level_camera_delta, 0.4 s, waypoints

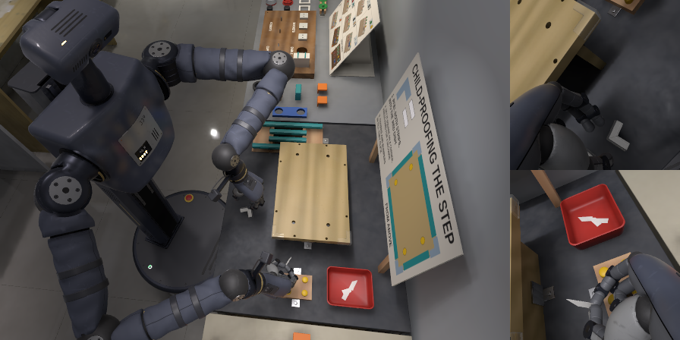R 20 966 272, 21 66 72, 76 35 -55, 0, tips 18 40 106, 19 51 108, 6 45 63, -10 43 56, -22 42 51. L -101 929 467, -30 94 15, -88 -33 34, 32, tips 15 -23 125, 23 -70 126, 6 -71 125, -10 -40 66, -21 -39 60. Base. Camera 1035, -6 85 53, 100 7 0

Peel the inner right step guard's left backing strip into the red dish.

R619508460434459494500t502515490i503484488m500500500r500500500l501499500 L506512511499425497487t500497500i501502500m500504500r500500499l500500499 B500500500
